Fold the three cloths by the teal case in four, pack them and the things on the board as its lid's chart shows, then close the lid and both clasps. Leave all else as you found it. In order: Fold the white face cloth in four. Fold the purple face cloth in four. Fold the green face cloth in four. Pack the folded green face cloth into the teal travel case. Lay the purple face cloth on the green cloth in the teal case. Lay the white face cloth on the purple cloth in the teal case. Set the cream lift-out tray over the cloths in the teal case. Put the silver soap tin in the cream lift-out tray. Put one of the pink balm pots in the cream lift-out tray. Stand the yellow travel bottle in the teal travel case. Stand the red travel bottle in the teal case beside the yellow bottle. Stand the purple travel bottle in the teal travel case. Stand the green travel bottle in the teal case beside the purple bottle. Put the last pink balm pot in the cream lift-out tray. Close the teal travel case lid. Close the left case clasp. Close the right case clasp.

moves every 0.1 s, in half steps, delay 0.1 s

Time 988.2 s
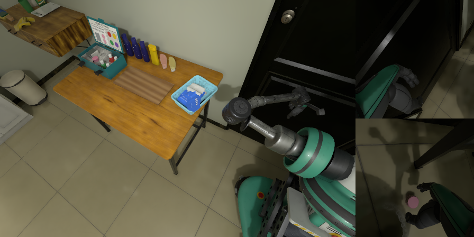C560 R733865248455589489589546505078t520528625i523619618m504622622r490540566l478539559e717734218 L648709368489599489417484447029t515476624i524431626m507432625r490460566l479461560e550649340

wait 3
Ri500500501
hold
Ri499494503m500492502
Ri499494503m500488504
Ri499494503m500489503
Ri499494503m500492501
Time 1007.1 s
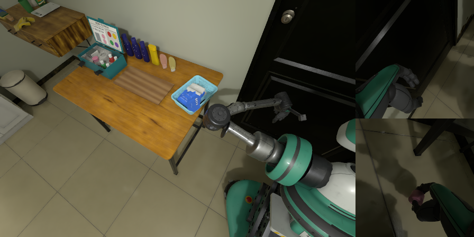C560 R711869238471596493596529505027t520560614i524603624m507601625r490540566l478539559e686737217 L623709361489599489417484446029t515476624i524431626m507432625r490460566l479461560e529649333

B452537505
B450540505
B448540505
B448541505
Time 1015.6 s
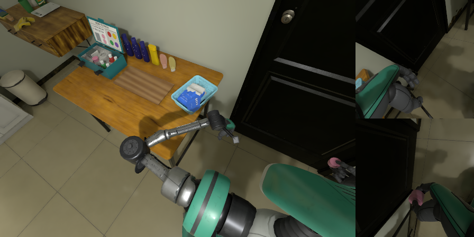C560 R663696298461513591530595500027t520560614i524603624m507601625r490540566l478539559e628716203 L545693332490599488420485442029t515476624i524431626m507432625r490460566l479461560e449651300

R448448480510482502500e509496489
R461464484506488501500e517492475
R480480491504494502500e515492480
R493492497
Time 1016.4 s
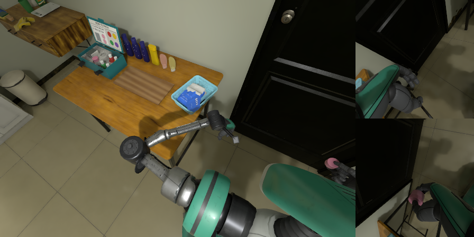C560 R652686294451507587528596508027t520560614i524603624m507601625r490540566l478539559e630715200 L545693332490599488420485442029t515476624i524431626m507432625r490460566l479461560e449651300

R500498500
R500486500e502488496 L499486497e501494498
R499468497e502468490 L499468497502500501500e502488496
R499450497503500499500e499448487 L498452499503500499500e502484494
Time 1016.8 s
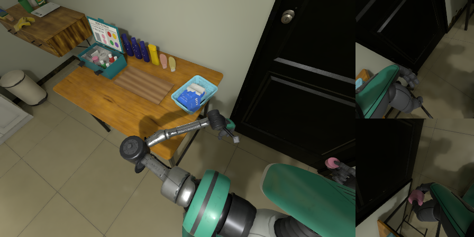C560 R652684294450507587528596508027t520560614i524603624m507601625r490540566l478539559e631714200 L545692332490599488420485442029t515476624i524431626m507432625r490460566l479461560e449651300

R499444497e499440487 L499444497e507484494
R501442498e502438490 L499442497e509482495
R500450500e498442490 L500450500e509478495
R500458500e494444489 L499458502e508476492
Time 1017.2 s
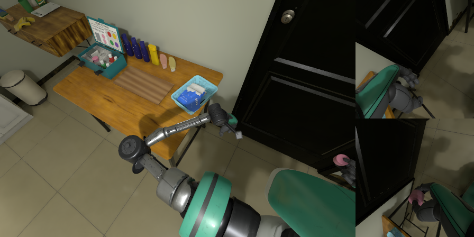C560 R652671293450506587528595510027t520560614i524603624m507601625r490540566l478539559e631702198 L544680331490599489420486442029t515476624i524431626m507432625r490460566l479461560e450647299

R500460500e492446488 L500460500e508474492
R500458500e493446491 L500458500e508472492
R500460500e493446491 L500462500e508472492
R502468501498502499500e491448490 L500468500e506472492
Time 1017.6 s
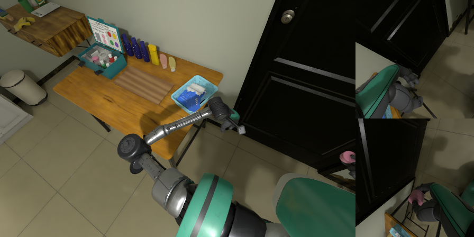C560 R652663293450506587528595510027t520560614i524603624m507601625r490540566l478539559e630691196 L544671332490599489420486442029t515476624i524431626m507432625r490460566l479461560e451641298

R502480501497502501500e488452486 L500480500499500502500e507474490
R500496500e491472490
L500502500
hold
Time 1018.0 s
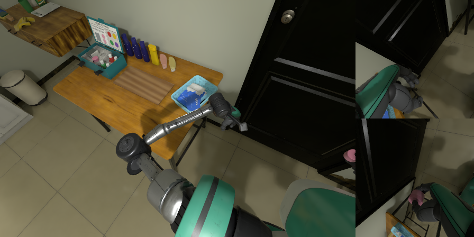C560 R652660293451507587528596508027t520560614i524603624m507601625r490540566l478539559e628681194 L544668331489599488420484442029t515476624i524431626m507432625r490460566l479461560e452636296

R501494503
hold
hold
B498504500
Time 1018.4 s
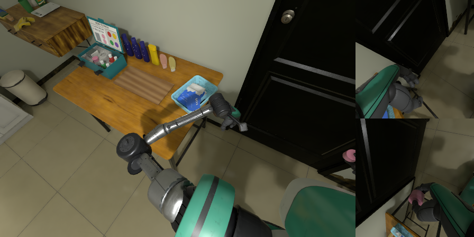C560 R652660294451507587528596508027t520560614i524603624m507601625r490540566l478539559e628682194 L545668332489599489420484442029t515476624i524431626m507432625r490460566l479461560e452637296

B496511500
B492520500
B489528500
B486535500
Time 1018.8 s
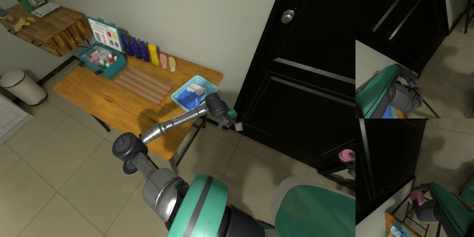C560 R647660294451507587527596508027t520560614i524603624m507601625r490540566l478539559e624682194 L539668332489599489420484442029t515476624i524431626m507432625r490460566l479461560e448637297

B484541500
B482546500
B480549500
B479550500
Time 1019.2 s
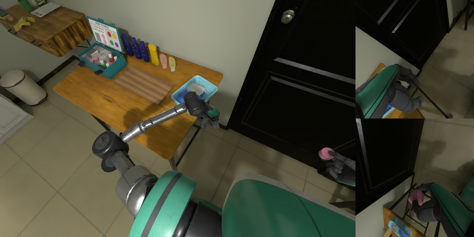C560 R628660297451507587528596508027t520560614i524603624m507601625r490540566l478539559e606682197 L520668335489599489420484442029t515476624i524431626m507432625r490460566l479461560e431637299

B479551501
B480550501
B481547500
B483543500
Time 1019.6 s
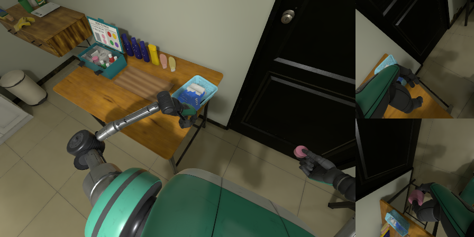C560 R602660300451507587528596508027t520560614i524603624m507601625r490540566l478539559e578682200 L494668337489599489420485442029t515476624i524431626m507432625r490460566l479461560e403637301

B485539500
B487532500
B490525500
B494517500
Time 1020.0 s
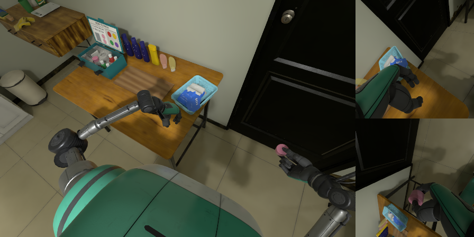C560 R588660301451507587528596508027t520560614i524603624m507601625r490540566l478539559e566682201 L480668339489599488420485442029t515476624i524431626m507432625r490460566l479461560e390637303

B497509500
B499503500
B500505500
B500510500
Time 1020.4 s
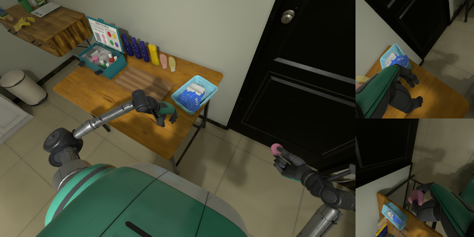C560 R585660302451506587527596508027t520560614i524603624m507601625r490540566l478539559e561682202 L477668340489599489420484442029t515476624i524431626m507432625r490460566l479461560e385637304

B500517500
B500522500
B500528500
B500532500
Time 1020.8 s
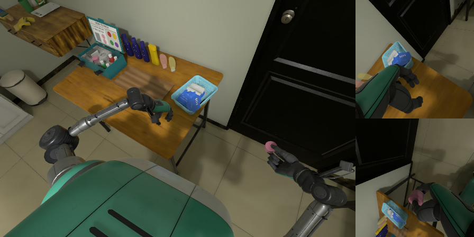C560 R579660305451507587528596508027t520560614i524603624m507601625r490540566l478539559e556682205 L471668343489599489420485442029t515476624i524431626m507432625r490460566l479461560e380637307

B500536500
B500540500
B500545500
B500550500
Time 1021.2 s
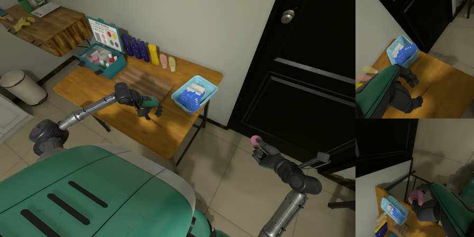C560 R565660313451507587528596508027t520560614i524603624m507601625r490540566l478539559e543682212 L457668351489599489420484442029t515476624i524431626m507432625r490460566l479461560e367637314

B500553500
B500556500
B500559500
B500562500
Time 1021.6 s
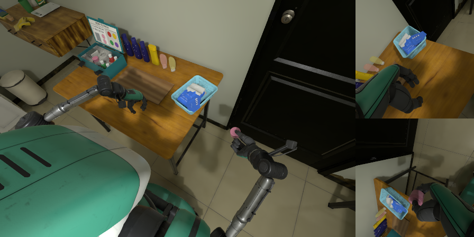C560 R545660323451507587528596508027t520560614i524603624m507601625r490540566l478539559e524682222 L437668361489599489420485442029t515476624i524431626m507432625r490460566l479461560e348637324

B500564500
B500566500
B500568500
B500569500
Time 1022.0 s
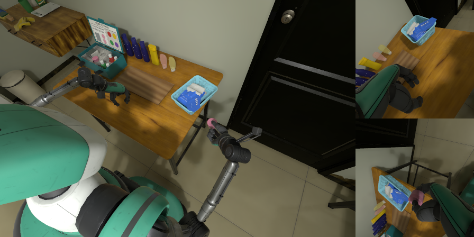C560 R521660336451507587528596508027t520560614i524603624m507601625r490540566l478539559e500682235 L414668374489599489420485442029t515476624i524431626m507432625r490460566l479461560e325637337

B500569500
B500569500
B500569500
B500568500
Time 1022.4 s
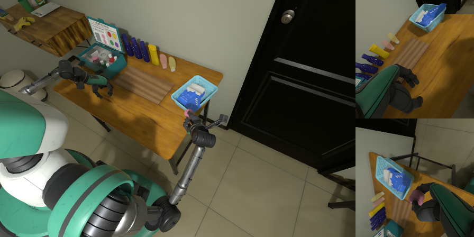C560 R493660352451507587528596508027t520560614i524603624m507601625r490540566l478539559e469682252 L385668390489599489420485442029t515476624i524431626m507432625r490460566l479461560e293637354

B500567500
B500566500
B500564500
B500561500
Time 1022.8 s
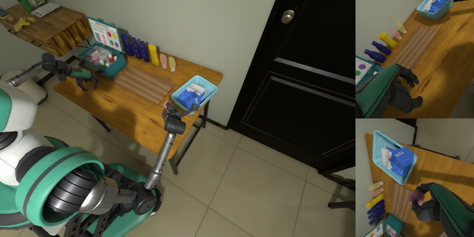C560 R471660363451507587528596508027t520560614i524603624m507601625r490540566l478539559e450682262 L364668401489599489420485442029t515476624i524431626m507432625r490460566l479461560e274637364

B500559501
L503498499 B500556500
B500553500
B500549500
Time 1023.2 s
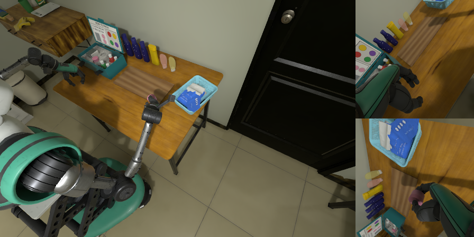C560 R450660375451507587528596508027t520560614i524603624m507601625r490540566l478539559e428682274 L342668413489599489420485442029t515476624i524431626m507432625r490460566l479461560e253637375

B500545500
B500540500
B500536500
B500531500
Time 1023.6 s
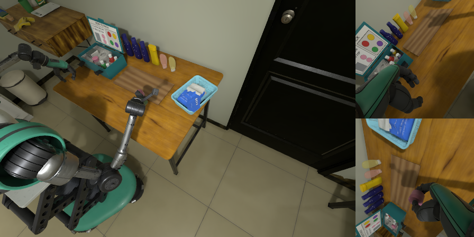C560 R434660384451507587528596508027t520560614i524603624m507601625r490540566l478539559e412682283 L326668422489599489420485442029t515476624i524431626m507432625r490460566l479461560e236637385

B500526500
B500521500
B500516500
B500511500
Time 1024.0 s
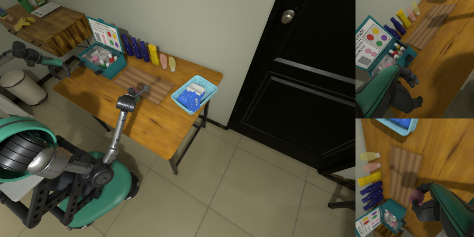C560 R425660389451507587528596508027t520560614i524603624m507601625r490540566l478539559e402682288 L317668426489599489420485442029t515476624i524431626m507432625r490460566l479461560e226637390

hold
B503505500
B510512500
B519524500
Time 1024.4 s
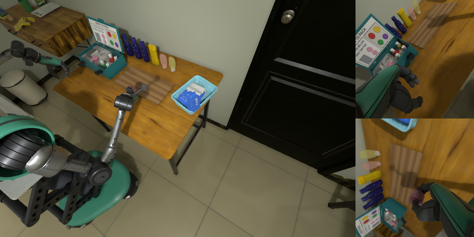C560 R423660390451506587528596509027t520560614i524603624m507601625r490540566l478539559e399682290 L315667428489599489420485442029t515476624i524431626m507432625r490460566l479461560e223637392

L494506508498500499500 B527535501
B533543501
B537547500
B537546500
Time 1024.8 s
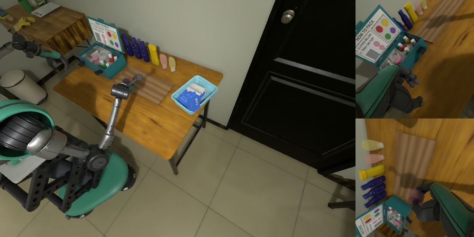C560 R415660408451507587528596508027t520560614i524603624m507601625r490540566l478539559e392682305 L307668446489599488420484442029t515476624i524431626m507432625r490460566l479461560e216637407

L503498499 B534543500
B529536500
B522528500
B513517501
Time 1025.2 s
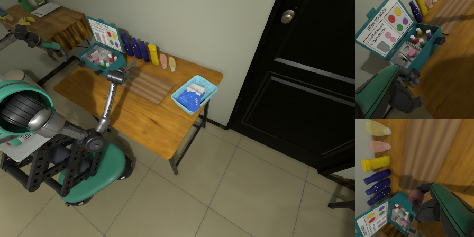C560 R406660429451507587528596508027t520560614i524603624m507601625r490540566l478539559e383682326 L298668466489599488420484442029t515476624i524431626m507432625r490460566l479461560e207637428

hold
hold
hold
hold
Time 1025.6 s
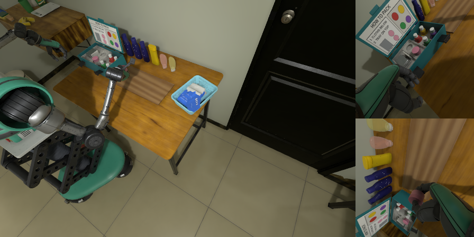C560 R405660431451507587528596509027t520560614i524603624m507601625r490540566l478539559e381682332 L297667469489599488420485442029t515476624i524431626m507432625r490460566l479461560e205637433

hold
hold
hold
hold
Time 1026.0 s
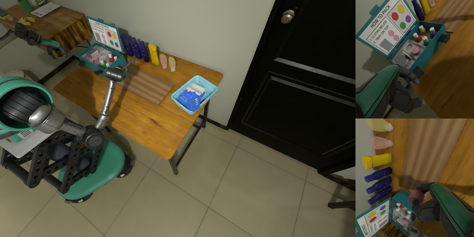C560 R405660432451507587528596508027t520560614i524603624m507601625r490540566l478539559e381682331 L297668469489599488420484442029t515476624i524431626m507432625r490460566l479461560e205637433

hold
hold
R499500502 L512492497503500499500t500501500i500498500m500498500
R499502502 L528482490506502496500t500507500i500493500m500492500
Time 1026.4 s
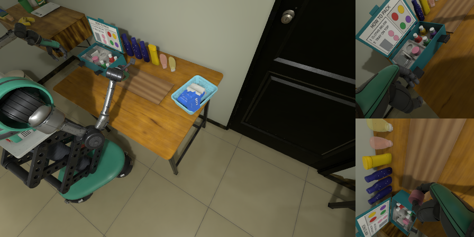C560 R405660431451507587528596508027t520560614i524603624m507601625r490540566l478539559e381682331 L297668469489599488420485442029t515476624i524431626m507431625r490460566l479461560e205637433

R498506504 L545472482511502494500t500512500i500488500m500487500
R498508504 L557466479514502493500t500512500i500488500m500488500
R498508506 L563464479515502491500
R498506506 L565466480515504491500
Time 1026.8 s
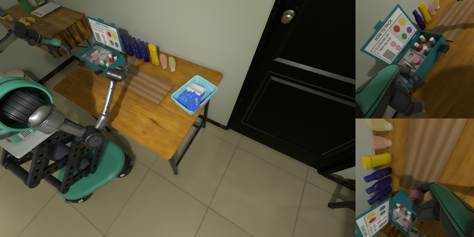C560 R405661432451507587528596508027t520560614i524603624m507601625r490540566l478539559e381682331 L307662466494600497419493442054t515487624i524419626m507418625r490460566l479461560e211641436

R498506506 L563472479515502491500
R498506506 L566474478515502491500
R498508506 L566480478511504489500
R498508506 L567484481509504489500
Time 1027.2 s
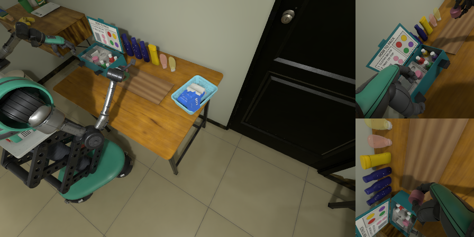C560 R404663434451507587528596508027t520560614i524603624m507601625r490540566l478539559e380682332 L321656462500600507418504444057t515489624i524417626m507417625r490460566l479461560e223646442

R498508506 L569488481505504489500
R498508506 L569488481501504487500
R499508506 L569488481499504487500
R498506506 L570488484499504487500
